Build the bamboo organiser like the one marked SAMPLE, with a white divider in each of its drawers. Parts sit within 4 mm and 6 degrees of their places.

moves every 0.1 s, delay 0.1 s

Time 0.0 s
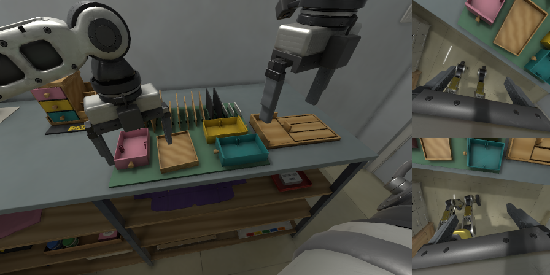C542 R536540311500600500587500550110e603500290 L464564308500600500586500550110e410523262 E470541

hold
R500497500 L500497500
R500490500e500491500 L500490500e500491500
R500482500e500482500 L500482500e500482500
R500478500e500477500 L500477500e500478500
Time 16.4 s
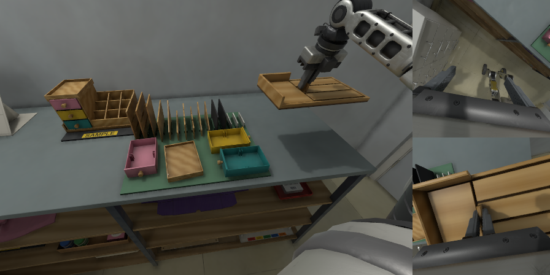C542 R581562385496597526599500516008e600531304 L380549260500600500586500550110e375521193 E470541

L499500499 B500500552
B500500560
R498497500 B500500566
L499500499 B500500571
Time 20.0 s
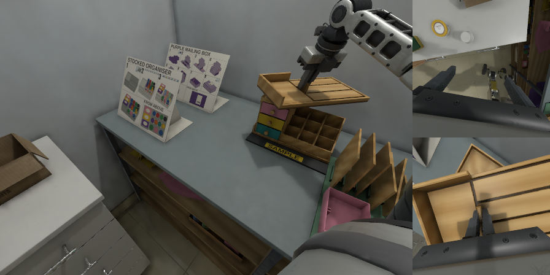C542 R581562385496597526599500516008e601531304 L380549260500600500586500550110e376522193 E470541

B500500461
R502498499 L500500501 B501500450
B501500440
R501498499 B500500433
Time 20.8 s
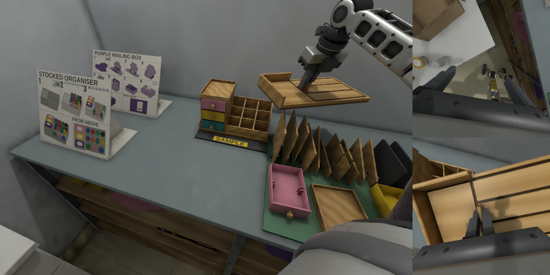C542 R581562385496597526599500516008e598531307 L380549260500600500586500550110e376521190 E470541

B500500433
B500500439
R499498500 L499500499 B500500447
B500500458
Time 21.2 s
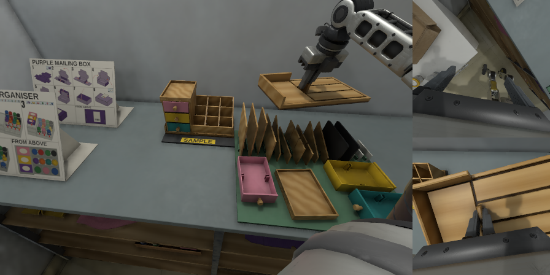C542 R581562385496597526599500516008e599531306 L380549260500600500586500550110e376521191 E470541

B500500470
R498498500 L499500499 B500500483
R497498500 L499500498
hold
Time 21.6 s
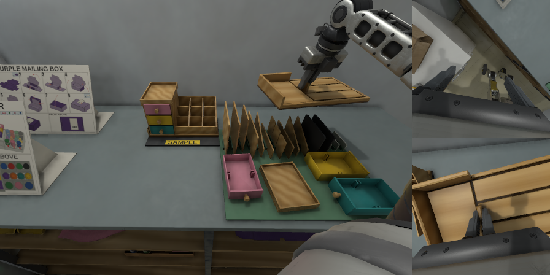C542 R581562385496597526599500516008e601531304 L380549260500600500586500550110e375521193 E470541

hold
hold
hold
R489498496
R476498492
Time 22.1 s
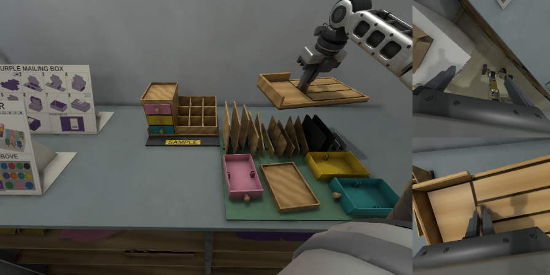C542 R580562385496597526599500516008e601531304 L380549260500600500586500550110e375522193 E470541

R463498487
R453498484
R445499482
R441499481
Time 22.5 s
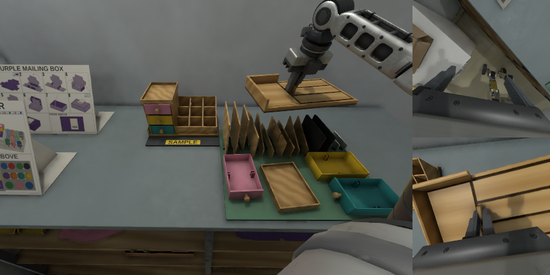C542 R566562380496596526599499516008e600532305 L380549260500600500586500550110e375522193 E470541

R441498481
R441497481
R440497482e474502521
R440497482
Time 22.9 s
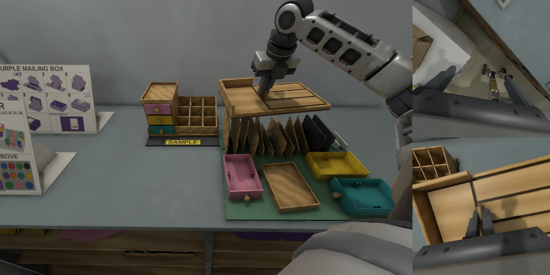C542 R540562371496597526599499516008e592535312 L380549260500600500586500550110e375522193 E470541

R441497481
R441498480
R441499480
R441500480e459497516
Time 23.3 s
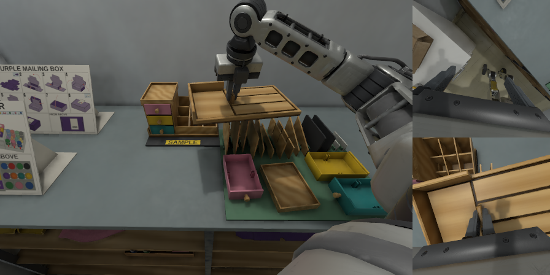C542 R510562362496597526599499516008e572536324 L380549260500600500586500550110e375522193 E470541

R442503479e460491513
R443507478e458496510
R445513477500499500500e455505507
R447519476e456507504
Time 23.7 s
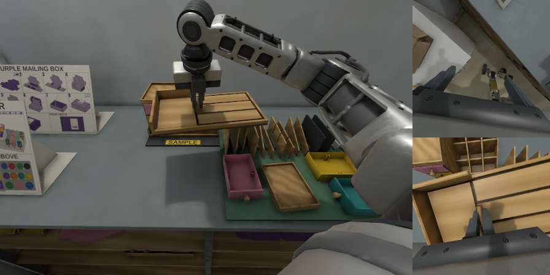C542 R485566352496597526599499516008e552536328 L380549260500600500586500550110e376522193 E470541

R453526476e462512500
R460532477e466516497
R468541479500499501500e476518496
R474548482
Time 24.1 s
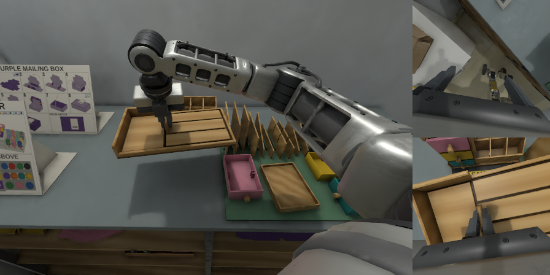C542 R467577343496597526599500516008e539540328 L380549260500600500586500550110e376522193 E470541

R482552485
R489555487
R495552492
R499544495
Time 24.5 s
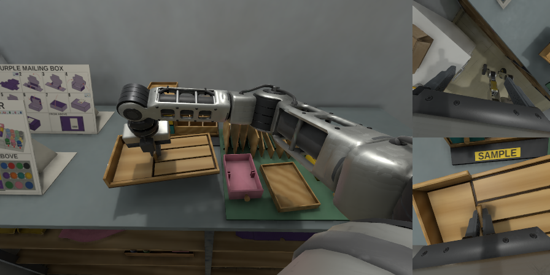C542 R458602336495597526598500517008e532553324 L380549260500600500586500550110e376521193 E470541

R501532498
R501520499
R500508500
hold
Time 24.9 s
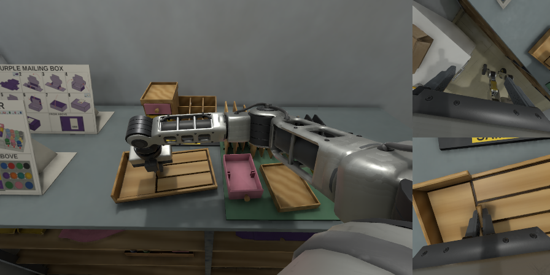C542 R458615335495597526599501517008e532558322 L380549260500600500586500550110e376521193 E470541

hold
hold
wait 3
R500502499
R500506500
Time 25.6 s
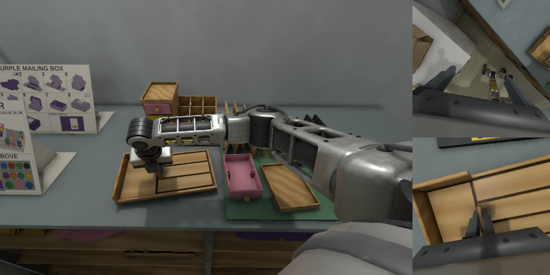C542 R458616335495597526598500517008e532558322 L380549260500600500586500550110e376521193 E470541

R501508500
R501507500
hold
hold
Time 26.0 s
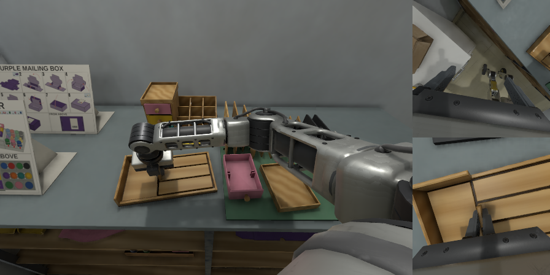C542 R458619335495597526598500517008e532560321 L380549260500600500586500550110e376521193 E470541

hold
hold
R500500500500500500518
hold
hold
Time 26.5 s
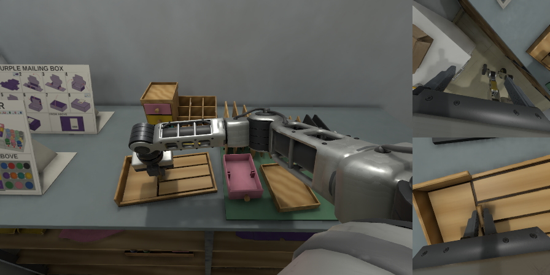C542 R458619335495597526599500517026e532560322 L380549260500600500586500550110e376522193 E470541

hold
R500495498
R501485495
R502476494
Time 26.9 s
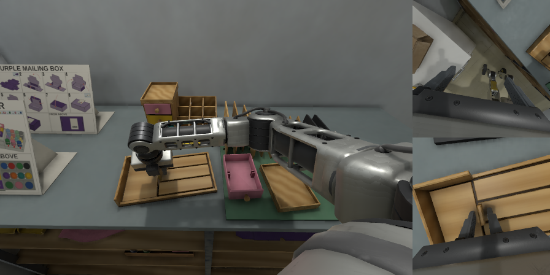C542 R458616334495597526598500517026e532559322 L380549260500600500586500550110e376521193 E470541

R502471493
R506469495500501500500
R514468499500502499500
R523465505500504499497
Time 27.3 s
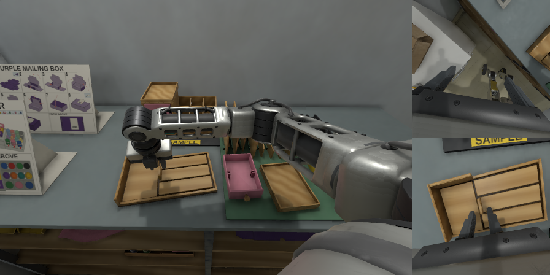C542 R461603332496596526599500516026e535554324 L380549260500600500586500550110e376522193 E470541

R532461511500506500500
R540460516500507500500e534479507
R545464519499508500500
R547469521499508500497
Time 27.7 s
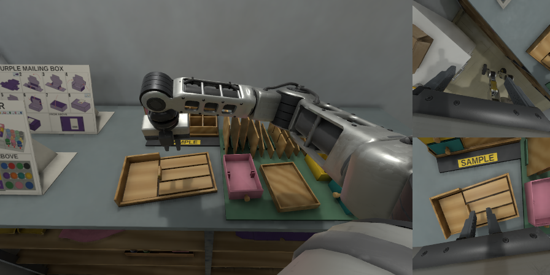C542 R475588338498596526600500508023e545549327 L380549260500600500586500550110e375522193 E470541

R549473524500505499500
R550476526500503499500
R550479527
R550483529
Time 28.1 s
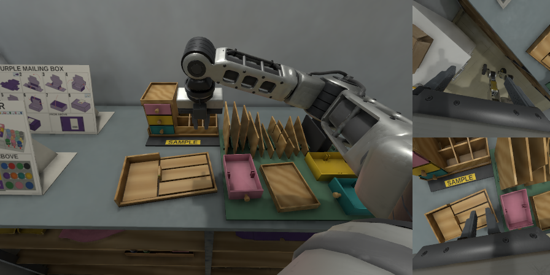C542 R497576349500597526600500500020e564542326 L380549260500600500586500550110e375522193 E470541

R550487531e538488486
R550494533
R549502534
R544508533
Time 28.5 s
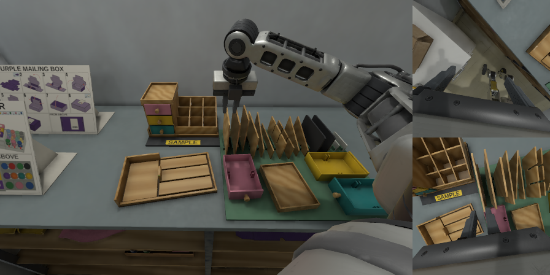C542 R519572363500597526600500500020e580538320 L380549260500600500586500550110e375522193 E470541

R536513528
R527513521
R518511513
R509506508
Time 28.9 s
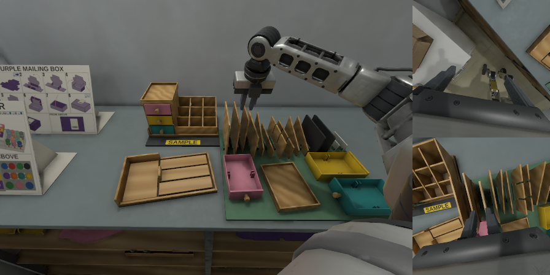C542 R534578374500597526600500500020e588538315 L380549260500600500586500550110e375522193 E470541

R503503503
hold
hold
hold
hold
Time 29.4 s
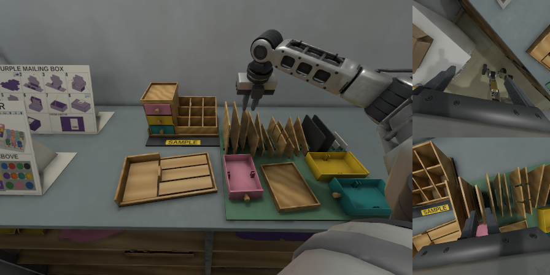C542 R535578375500597526600500500020e588538315 L380549260500600500586500550110e375522193 E470541

R500507502
R499515504
R499521505
R500521505
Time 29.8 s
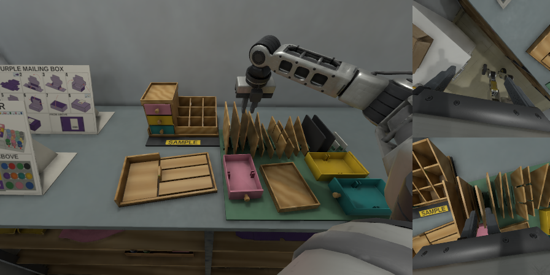C542 R534583376500597526600500500020e588539315 L380549260500600500586500550110e375522193 E470541

R501519504
R500515503
R500508503
hold
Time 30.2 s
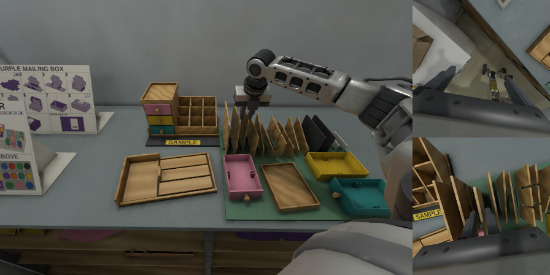C542 R535590378500597526600500500020e587542315 L380549260500600500586500550110e375522193 E470541

R500500500
R500500499500500500480
R500500500
hold
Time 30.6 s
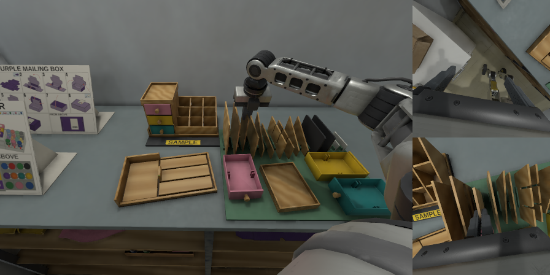C542 R535590378500597526600500500004e587542315 L380549260500600500586500550110e375522193 E470541

hold
R500498500
R500492500
R500483500
R499474500
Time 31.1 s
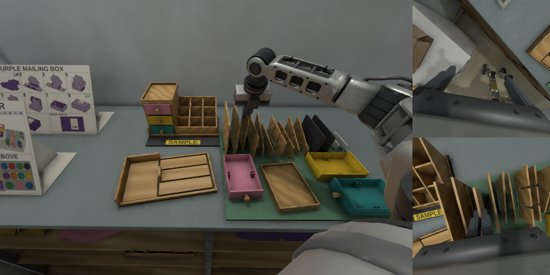C542 R535587378500597526600500500004e587541315 L380549260500600500586500550110e375522193 E470541

R500470500e498490503
R500474500e498490503
R500482500
R500491500
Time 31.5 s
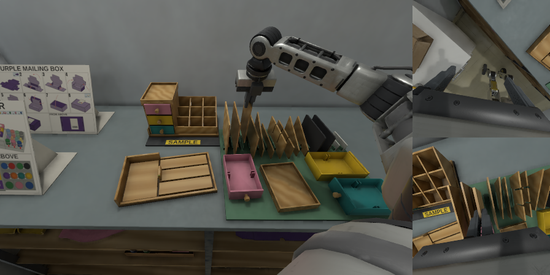C542 R535576378500597526600500500004e587538316 L380549260500600500586500550110e376521193 E470541

R500497500
hold
hold
hold
R502489499500498500500
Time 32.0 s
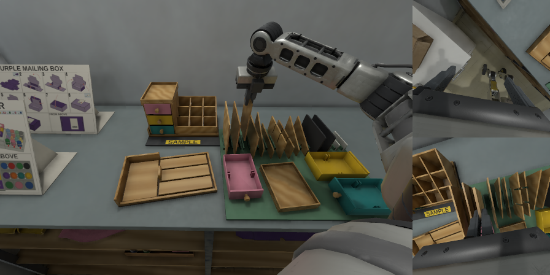C542 R535575378500597526600500500004e586537316 L380549260500600500586500550110e375521193 E470541

R503475497500497500500
R503460495500494500500
R503451493500491500500
R498451490500487500500
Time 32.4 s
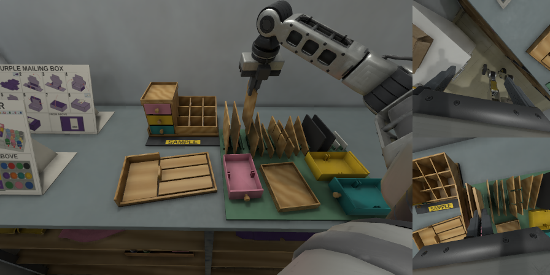C542 R536562376498597526600500507004e587535316 L380549260500600500586500550110e375521193 E470541

R492458489500485500500
R485469488500483499500
R477480488500481499500
R465489486500478500500e487494507
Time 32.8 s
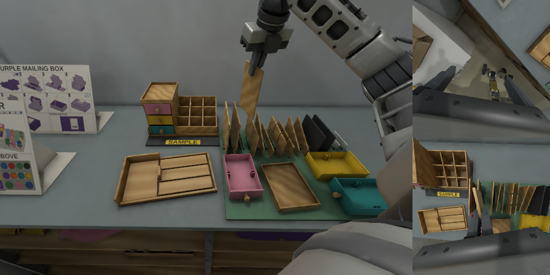C542 R531546371492597525595499531004e584530318 L380549260500600500586500550110e375521193 E470541

R454496484500474500500
R444503482500471500500
R438508482500470500500
R437511481500469501500
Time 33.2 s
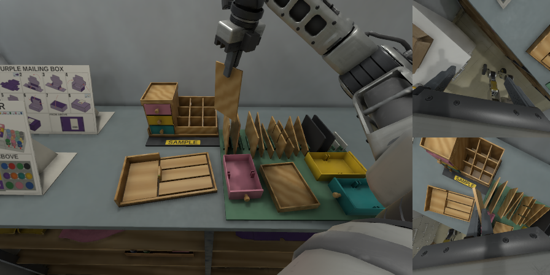C542 R510545364483597520575499566004e575529323 L380549260500600500586500550110e375522193 E470541

R439513480499470501500
R440514478500470500500
R440516477500470500500e461503507
R442521477500471501500
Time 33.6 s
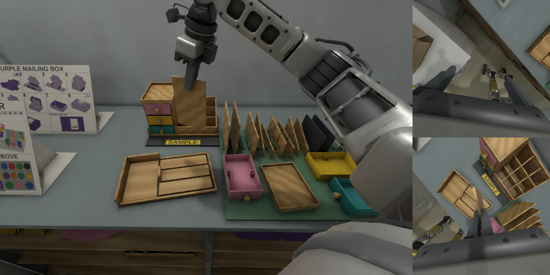C542 R479552353476597508531500595004e554531328 L380549260500600500586500550110e376522193 E470541

R445525477500472501500
R448532481500475500500
R452536487500479500500
R459536494500484501500
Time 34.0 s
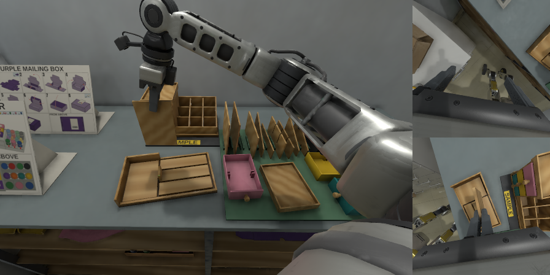C542 R459563345475597499497501600004e540535329 L380549260500600500586500550110e376522193 E470541

R467533501500489501500
R477531507501495500500
R484528511501499500500
R490523511
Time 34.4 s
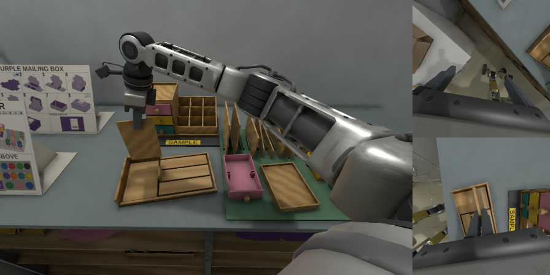C542 R445579347475597495483500598004e525541325 L380549260500600500586500550110e376522193 E470541

R493517508
R497509505
R499503502
R501500500500500500500
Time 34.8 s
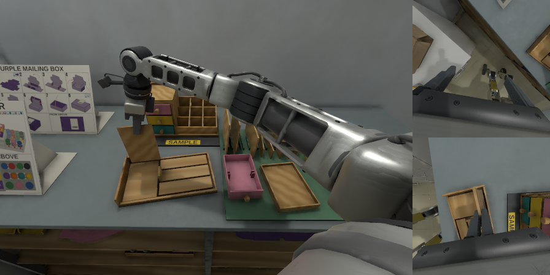C542 R443584349474597496483500599004e523543324 L380549260500600500586500550110e376522193 E470541

hold
hold
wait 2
R499503506
R497506511
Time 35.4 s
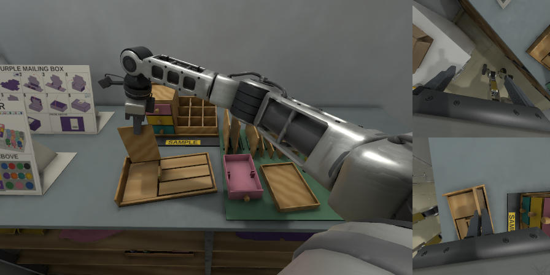C542 R443584349474597495483500598004e522543324 L380549260500600500586500550110e375522193 E470541

R494507507
R492506501
R495506499
R498507500
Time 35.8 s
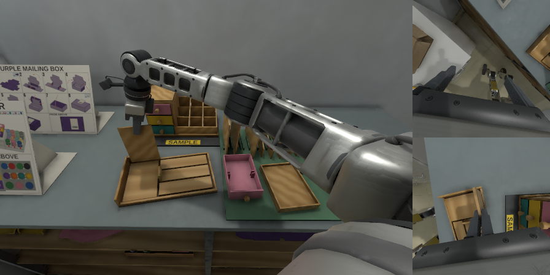C542 R441587352475597495483500599004e519543323 L380549260500600500586500550110e376522193 E470541

R500509500
R500509500
hold
hold
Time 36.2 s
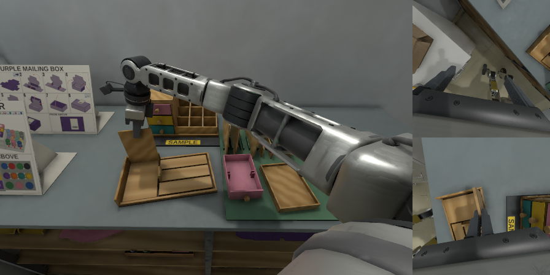C542 R440591351474597496483500599004e519545322 L380549260500600500586500550110e376522193 E470541

hold
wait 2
R500501500500500500512
hold
hold
